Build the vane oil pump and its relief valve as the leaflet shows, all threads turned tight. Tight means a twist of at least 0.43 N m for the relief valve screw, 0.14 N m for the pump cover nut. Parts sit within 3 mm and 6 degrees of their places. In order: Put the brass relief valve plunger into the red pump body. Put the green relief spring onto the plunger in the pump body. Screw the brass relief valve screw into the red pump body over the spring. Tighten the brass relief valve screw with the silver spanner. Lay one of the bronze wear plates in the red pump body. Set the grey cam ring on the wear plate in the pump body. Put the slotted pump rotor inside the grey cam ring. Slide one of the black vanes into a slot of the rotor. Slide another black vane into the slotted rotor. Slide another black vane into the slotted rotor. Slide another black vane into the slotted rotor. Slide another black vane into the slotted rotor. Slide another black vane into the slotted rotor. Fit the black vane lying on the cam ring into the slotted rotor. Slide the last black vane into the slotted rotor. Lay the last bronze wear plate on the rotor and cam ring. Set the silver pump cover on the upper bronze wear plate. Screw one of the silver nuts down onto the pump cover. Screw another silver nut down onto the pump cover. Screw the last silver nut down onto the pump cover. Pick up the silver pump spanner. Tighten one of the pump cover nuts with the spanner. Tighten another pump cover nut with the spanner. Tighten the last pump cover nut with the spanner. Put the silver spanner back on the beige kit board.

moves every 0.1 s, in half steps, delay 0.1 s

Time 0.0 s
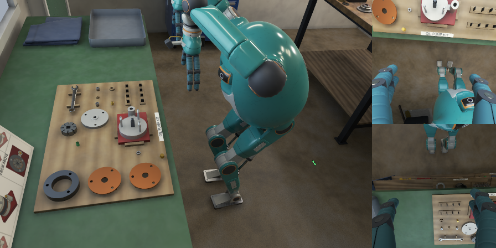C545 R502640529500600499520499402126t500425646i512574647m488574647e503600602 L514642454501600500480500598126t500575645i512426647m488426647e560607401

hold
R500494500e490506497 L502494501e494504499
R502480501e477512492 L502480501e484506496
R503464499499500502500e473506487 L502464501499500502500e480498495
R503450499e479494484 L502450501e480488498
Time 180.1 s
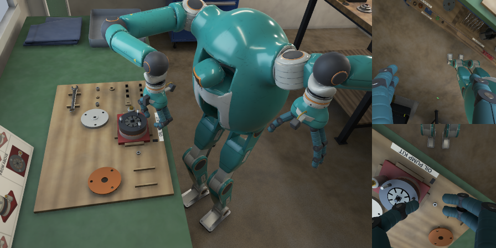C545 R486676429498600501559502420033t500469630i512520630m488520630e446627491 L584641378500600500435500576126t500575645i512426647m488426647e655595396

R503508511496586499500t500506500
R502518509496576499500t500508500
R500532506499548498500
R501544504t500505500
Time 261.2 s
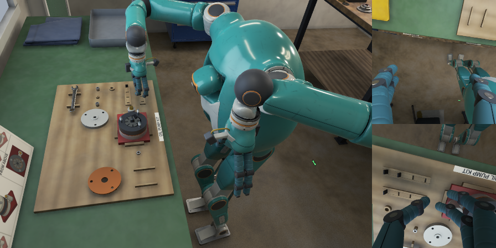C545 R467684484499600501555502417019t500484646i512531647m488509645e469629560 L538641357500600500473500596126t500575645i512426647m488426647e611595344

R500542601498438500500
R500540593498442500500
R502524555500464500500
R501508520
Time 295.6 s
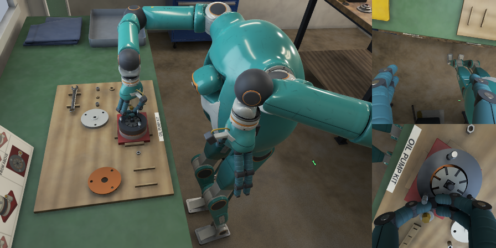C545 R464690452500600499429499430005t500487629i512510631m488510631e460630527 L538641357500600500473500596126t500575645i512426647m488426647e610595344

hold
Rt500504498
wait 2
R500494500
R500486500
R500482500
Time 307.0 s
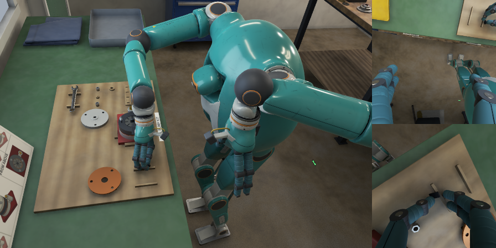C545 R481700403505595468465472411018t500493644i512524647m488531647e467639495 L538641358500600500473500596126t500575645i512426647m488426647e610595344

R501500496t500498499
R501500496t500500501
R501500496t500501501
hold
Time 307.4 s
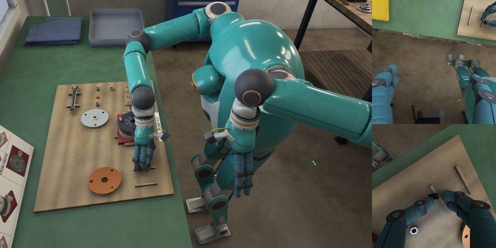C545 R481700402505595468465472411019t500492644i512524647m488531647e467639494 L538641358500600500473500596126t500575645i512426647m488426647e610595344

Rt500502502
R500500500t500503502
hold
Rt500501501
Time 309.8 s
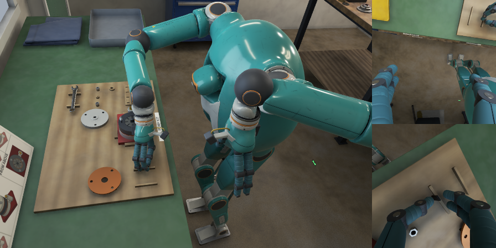C545 R481699402507592462464467413018t500492644i512524647m488531647e466640498 L538641358500600500473500596126t500575645i512426647m488426647e610595344

R500500500496500499500
hold
R500500502498500500500
R500500500498500500500
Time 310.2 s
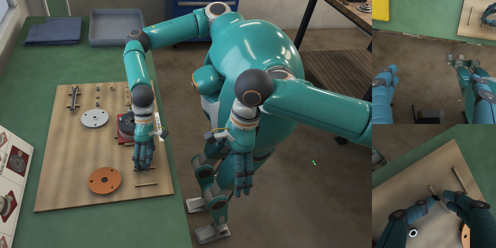C545 R481699402507591460464465413018t500492644i512524647m488531647e466641499 L538641358500600500473500596126t500575645i512426647m488426647e610595344

R500500500498500500500
R500500500498500500500
R500500500498500500500
R500500500498500500500
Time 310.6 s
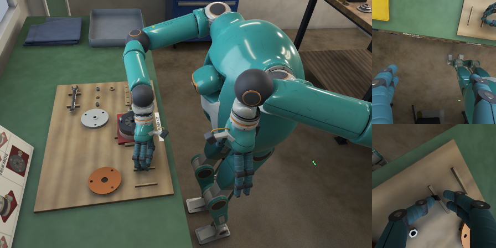C545 R481699402507591459464464414018t500492644i512524647m488531647e466642499 L538641358500600500473500596126t500575645i512426647m488426647e610595344

R500500500496500499500
hold
R500500502498500500500
R500500500498500500500
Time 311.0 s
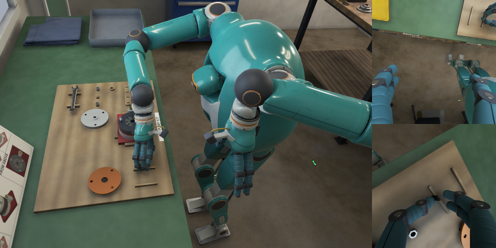C545 R481699402508590457464462415018t500492644i512524647m488531647e465642501 L538641358500600500473500596126t500575645i512426647m488426647e610595344

R500500500
R500500500498500500500
hold
R500500500498500500500
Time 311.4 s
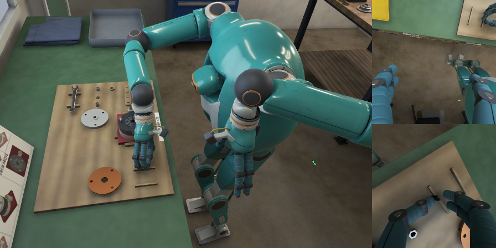C545 R481699402508589456464461415018t500492644i512524647m488531647e465643501 L538641357500600500473500596126t500575645i512426647m488426647e610595344

R500500500496500499500
hold
R500500502498500500500
R500500500498500500500
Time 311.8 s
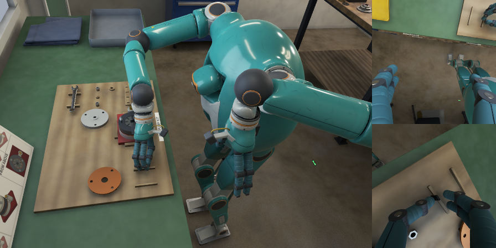C545 R481699402508588454464459416018t500492644i512524647m488531647e465643502 L538641358500600500473500596126t500575645i512426647m488426647e610595344

R500500500
R500500500498500500500
hold
R500500502496500499500
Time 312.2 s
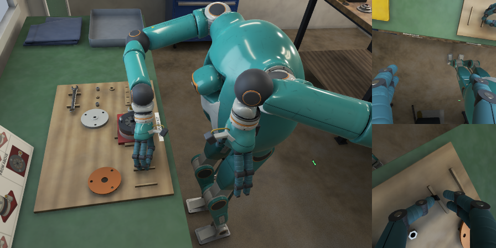C545 R481699402508588453464458417018t500492644i512524647m488531647e465644503 L538641357500600500473500596126t500575645i512426647m488426647e610595344

hold
hold
R500500500498500500500
hold
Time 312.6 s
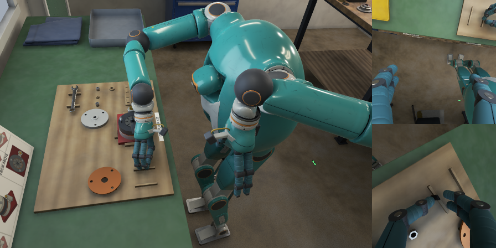C545 R481699402508587451464457417018t500492644i512524647m488531647e465644504 L538641357500600500473500596126t500575645i512426647m488426647e610595344

hold
hold
Ri500489501
hold
Ri500488500
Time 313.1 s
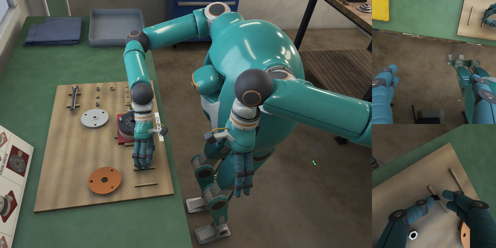C545 R481699402509587451464457418015t500492644i512518648m488531647e465645504 L538641357500600500473500596126t500575645i512426647m488426647e610595344

Ri500488498
hold
hold
hold
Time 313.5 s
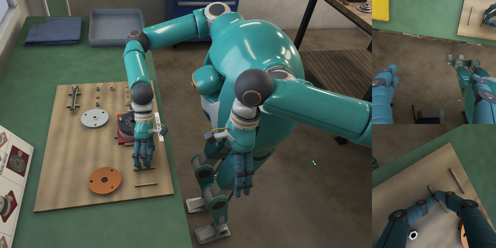C545 R481699402509587451464457418010t500492644i512508646m488531647e465645504 L538641357500600500473500596126t500575645i512426647m488426647e610595344

Ri500498499
Rt500501501i500496499
Ri500495498
Rt500502501i500494498
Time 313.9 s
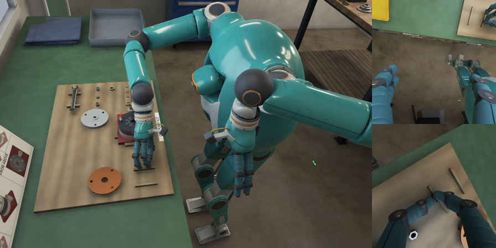C545 R481699402509587451464457418009t500492645i512506646m488531647e465645504 L538641358500600500473500596126t500575645i512426647m488426647e610595344

Rt500502500
Rt500503499
Rt500503497i500496498
R500500502t500503496i500497498
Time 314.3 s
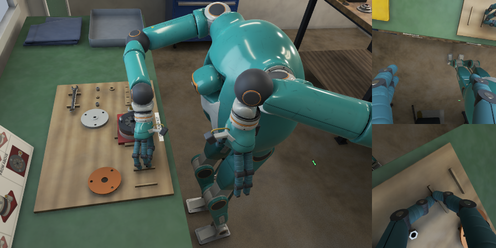C545 R481699402509587451464457418008t500493645i512506646m488531647e465645505 L538641358500600500473500596126t500575645i512426647m488426647e610595344

R499500504t500502496
R499500506
hold
R499500504
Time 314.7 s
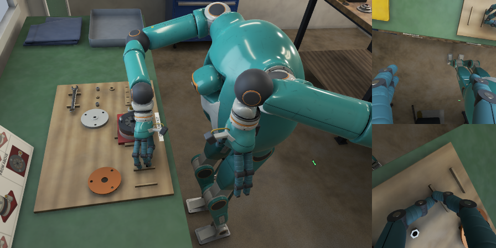C545 R481699403509587451464457418008t500492643i512505645m488531647e465645505 L538641358500600500473500596126t500575645i512426647m488426647e610595344

hold
hold
hold
Rt500500503i500496497
Rt500501505i500494496
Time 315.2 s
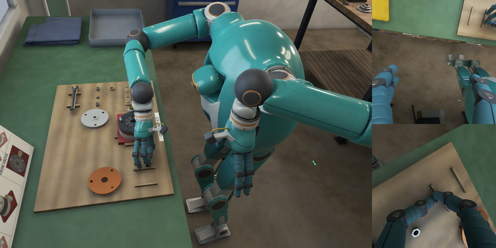C545 R481699404509587451464457418008t500492643i512505645m488531647e465645506 L538641357500600500473500596126t500575645i512426647m488426647e610595344

Rt500504503i500492494
Rt500505502i500492494
Rt500505500i500492495
Rt500504497i500491496
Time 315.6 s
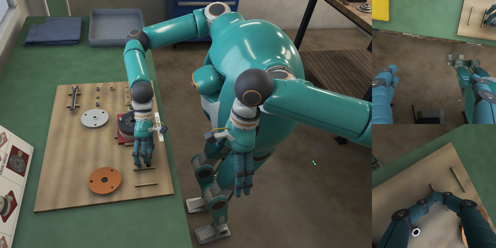C545 R481699404509587451464457418007t500493648i512503642m488531647e465644506 L538641358500600500473500596126t500575645i512426647m488426647e610595344

Rt500503494i500491497
Rt500496495i500491498
Rt500496494i500492499
Rt500500493i500494500
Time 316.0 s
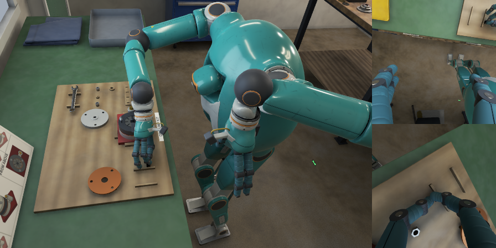C545 R481699403509587451464457418009t500489645i512500642m488531647e465645506 L538641357500600500473500596126t500575645i512426647m488426647e610595344

hold
hold
R498496502
R499494504
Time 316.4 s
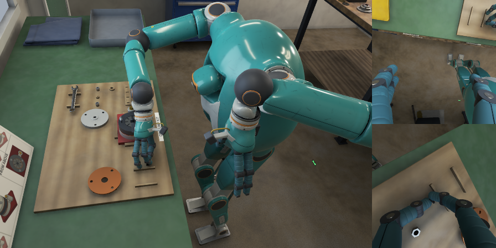C545 R481699404509587451464457418009t500488640i512499644m488531647e465645506 L538641357500600500473500596126t500575645i512426647m488426647e610595344

R499492506502500500500
R499492504504500501500
R500492502512500502500
R500492500518502503500
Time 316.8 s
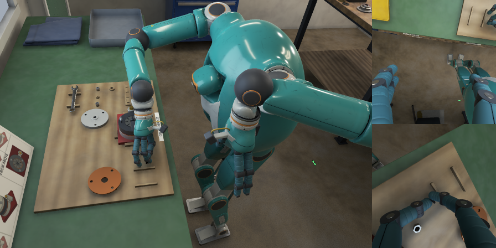C545 R480698405508588453464458417009t500488639i512499644m488531647e464642505 L538641358500600500473500596126t500575645i512426647m488426647e610595344

R500492500522504503500
R502492500524504502500
R500492500524502504500
R500492500524502504500
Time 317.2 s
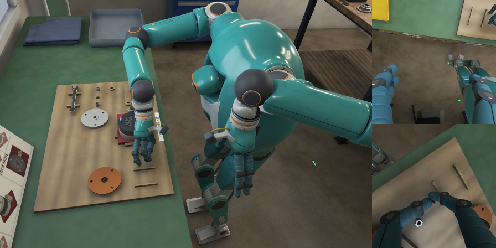C545 R480696405506594467462472412009t500488639i512499644m488531647e466637496 L538641357500600500473500596126t500575645i512426647m488426647e610595344

R500492500522502503500
R500492500522502503500
R500494500524504504500
R500494500524504504500
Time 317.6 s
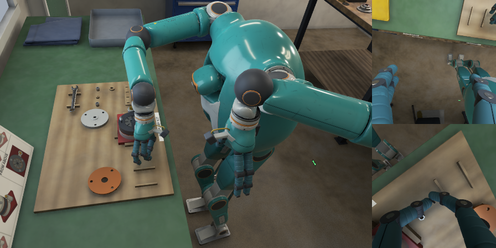C545 R480694406503599484462486409009t500488639i512499644m488531647e469632487 L538641358500600500473500596126t500575645i512426647m488426647e610595344

R500494500522502503500
R500494500520502503500
R500496500514502502500
hold
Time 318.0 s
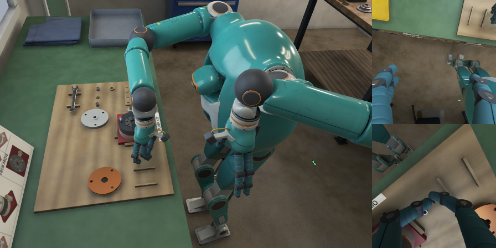C545 R480693406500600499460499408009t500488639i512499644m488531647e473629480 L538641357500600500473500596126t500575645i512426647m488426647e610595344

hold
hold
R497508506495500493500
R494518511490498484500
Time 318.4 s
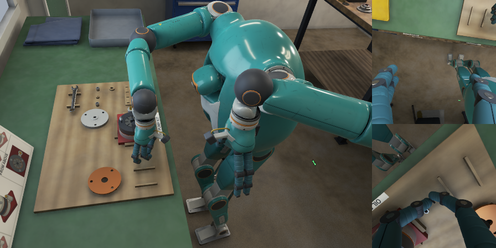C545 R480693406500600500460500408009t500488639i512499644m488531647e472630481 L538641358500600500473500596126t500575645i512426647m488426647e610595344

R492522515489498480500
R492520513489500480500
R497516508e491514521
R500512502499500496500
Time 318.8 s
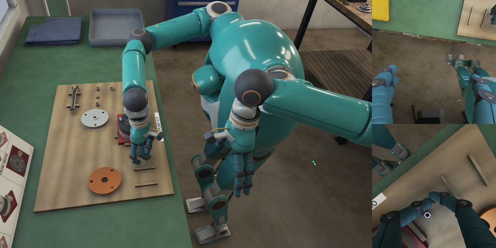C545 R479698409514599492460498408009t500488639i512499644m488531647e469635487 L538641358500600500473500596126t500575645i512426647m488426647e610595344

R502506498
hold
hold
hold
